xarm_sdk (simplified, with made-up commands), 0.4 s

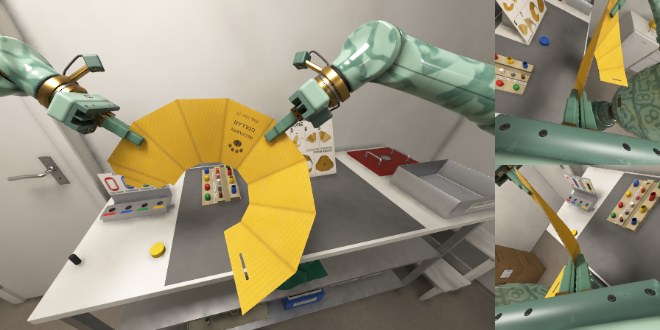R 459 -135 404, 20 68 -70, 75 -57 -33, 1. L 519 155 396, -13 -75 -65, -98 -1 20, 1. Base. Camera 141 -18 547, 82 -16 -55, -20 -98 0
right.set_servo_cartesian([459.3, -134.9, 404.1, -154.6, -39.1, 36.4])
right.set_gripper_position(6)
left.set_servo_cartesian([519.3, 154.8, 395.7, 162.4, -47.3, -76.5])
left.set_gripper_position(5)
base.move(0.0, 0.0, 0.0)

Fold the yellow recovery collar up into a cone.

right.set_servo_cartesian([452.0, -123.5, 410.4, -144.7, -18.5, -2.0])
right.set_gripper_position(0)
left.set_servo_cartesian([521.9, 155.3, 394.2, 162.7, -47.9, -76.3])
left.set_gripper_position(2)
